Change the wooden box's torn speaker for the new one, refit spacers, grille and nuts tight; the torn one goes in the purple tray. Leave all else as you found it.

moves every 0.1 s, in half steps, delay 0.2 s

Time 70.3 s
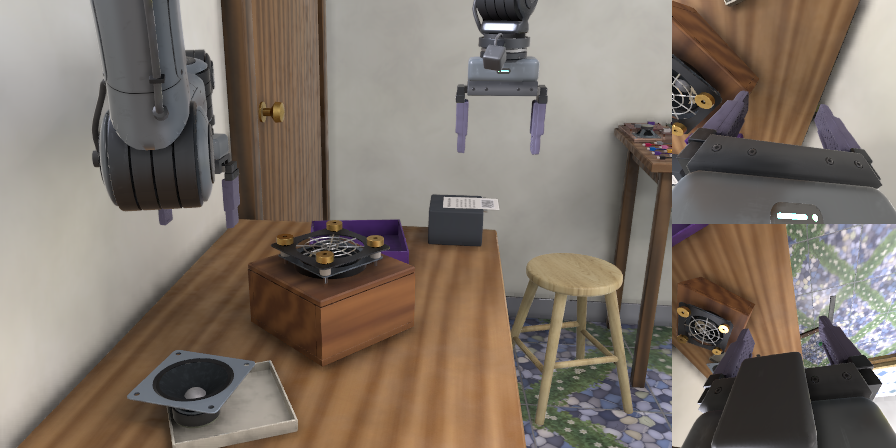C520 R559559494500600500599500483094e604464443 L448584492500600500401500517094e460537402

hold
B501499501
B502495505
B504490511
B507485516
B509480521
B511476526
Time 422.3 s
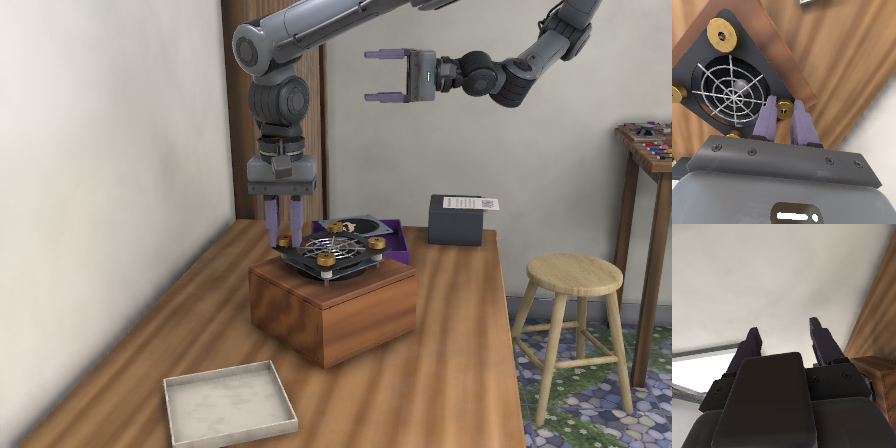C520 R514542583400500493500600500070e629528646 L480593491500600500405500530023e529492447

L500500500500608500500e489476507
L500500500500610500500
L500500500500608500500
L500500500500608500500
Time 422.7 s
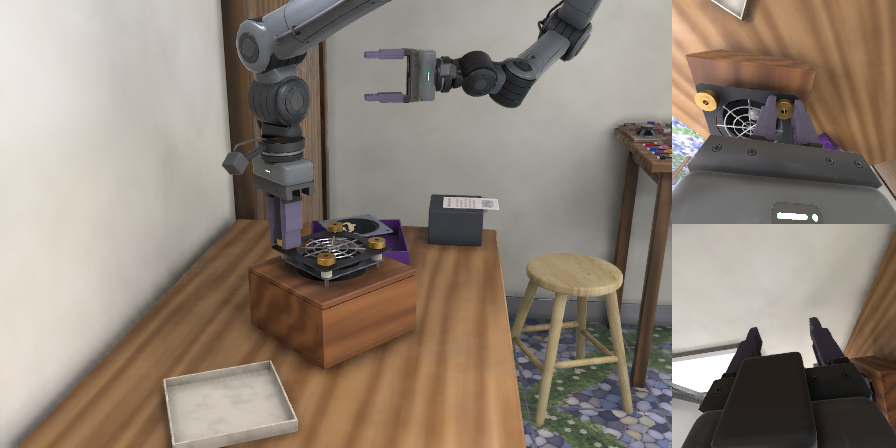C520 R514542583400500493500600500070e629528646 L480593491500600500459500591023e528487449

L500500500500608500500
L500500500500608500500
L500500500500608500500e493470510
L500500500500608500500
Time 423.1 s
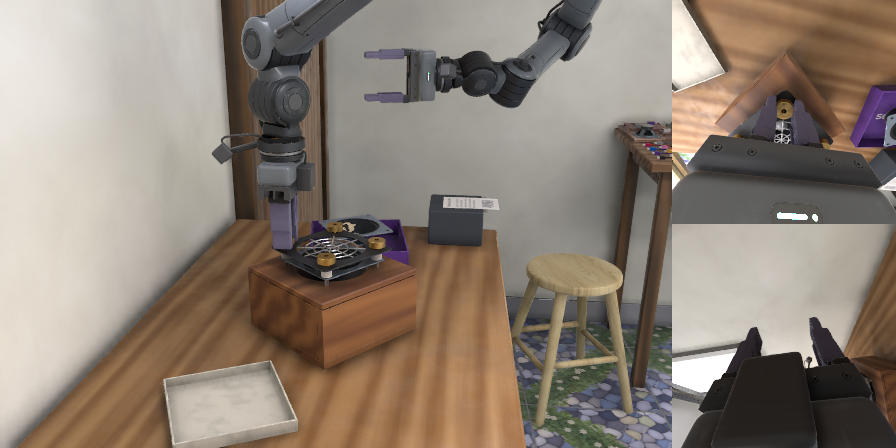C520 R514542583400500493500600500070e629528646 L480593491500600500540500592023e526483450

L500500500500608500500
L500500500500608500500
L500500500500608500500e495486510
L500500500500608500500e500500500
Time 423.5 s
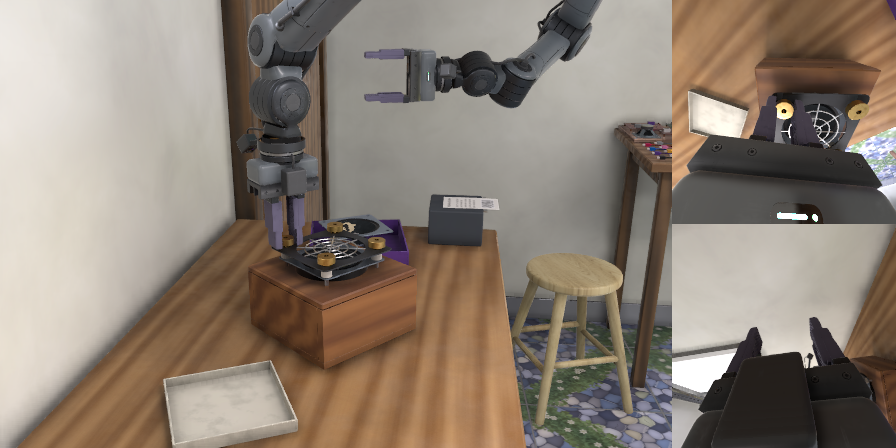C520 R514542583400500493500600500070e629528646 L480593491500600500595500532023e524477453

L500500500500608500500
L500500500500606500512
L500500500500594500500
L500500500500576500500
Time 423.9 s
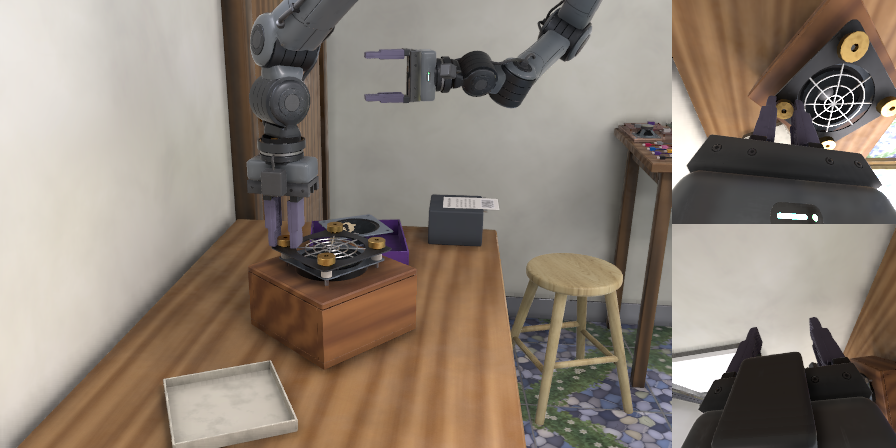C520 R514542583400500493500600500070e629528646 L480593491500600500588500452023e524474455

L500500500500544500500
L500500500500514500500
hold
L498498500500500500500
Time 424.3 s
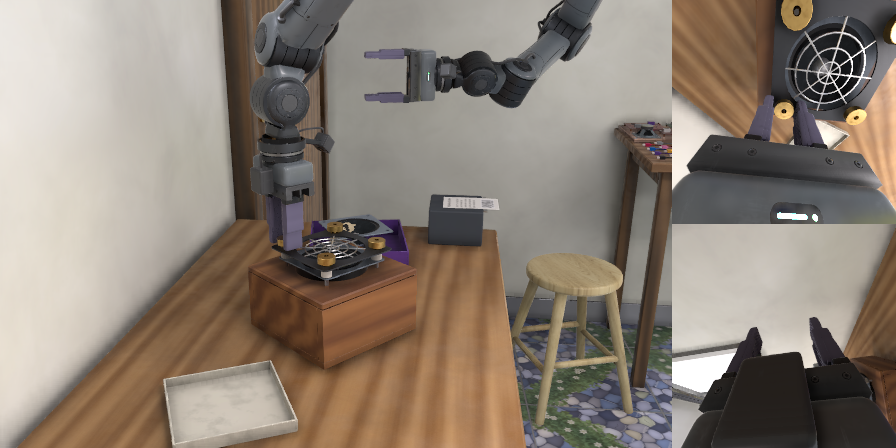C520 R514542583400500493500600500070e629528646 L480593491500600500557500417035e523472456

hold
L500500500
hold
hold
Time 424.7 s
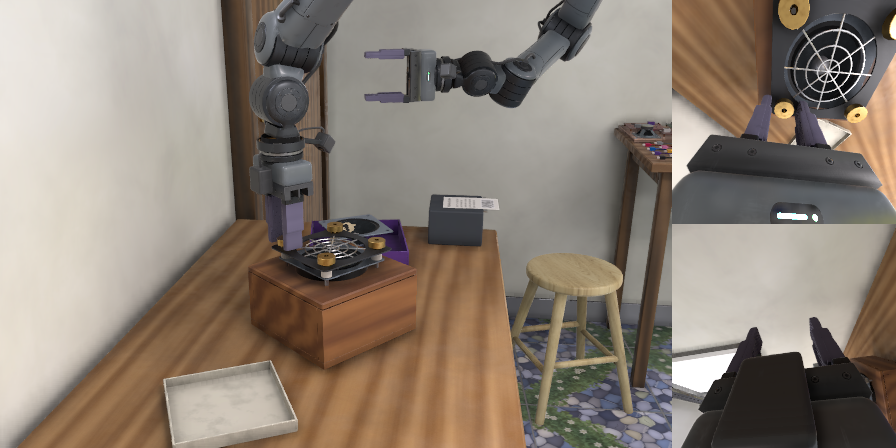C520 R514542583400500493500600500070e629528646 L480593491500600500556500417035e523472457

hold
L500500500500466500500
L500500500500432500500
L500500498500410500500
L500500500500398500500
L500500500500394500500
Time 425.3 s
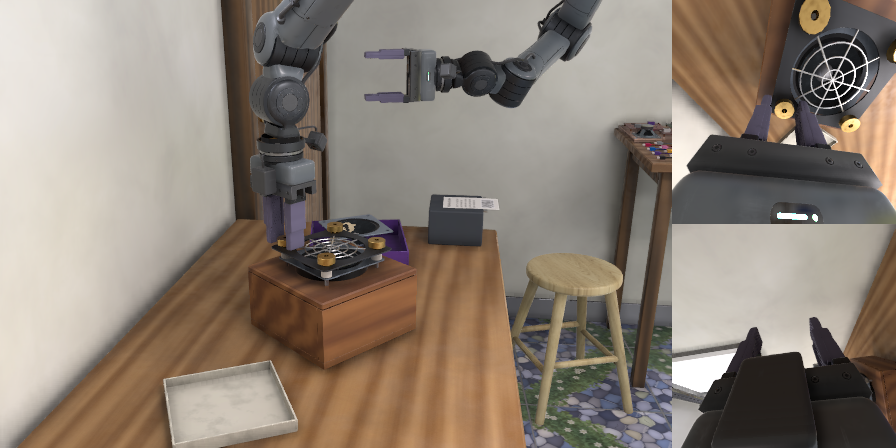C520 R514542583400500493500600500070e629528646 L480593491500600500581500441035e524475454

L500500500500392500500
L500500500500392500500
L500500500500392500500
L500500500500392500500
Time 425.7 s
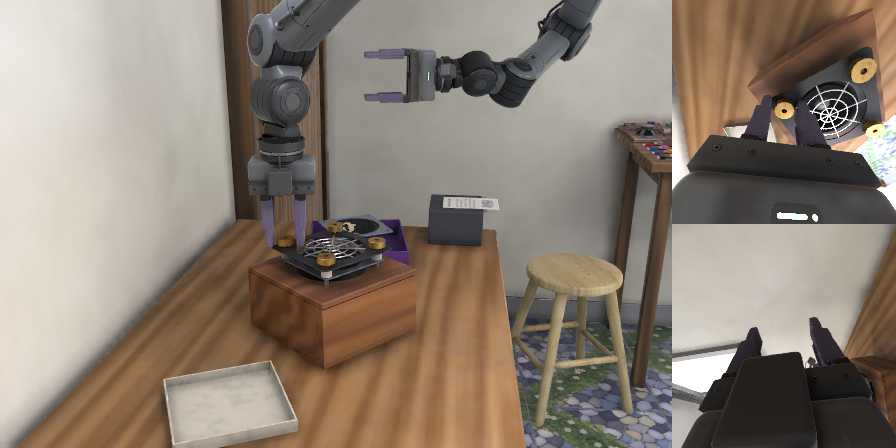C520 R514542583400500493500600500070e629528646 L480593491500600500598500520035e525481451

L500500500500392500500
L500500500500392500500
L500500500500394500500
L500502500500392500500
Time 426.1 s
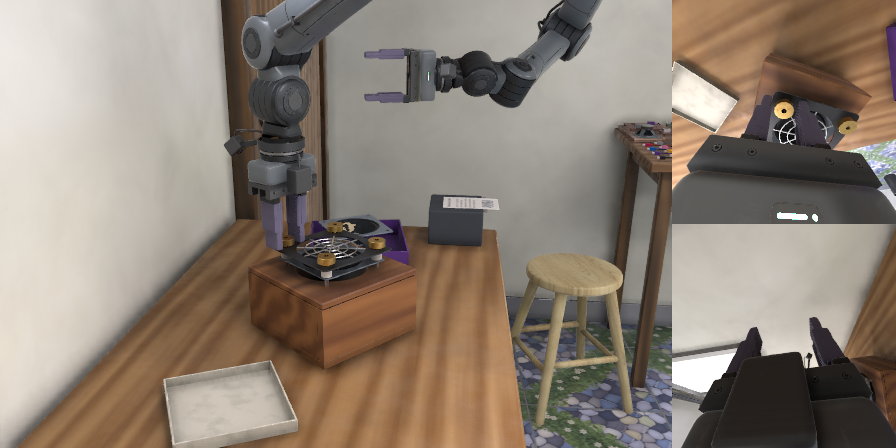C520 R514542583400500493500600500070e629528646 L480593491500600500551500586035e527486448

L500502500500392500500
L500500500500392500500
L500500500500392500500e504514500
L500500500500392500500
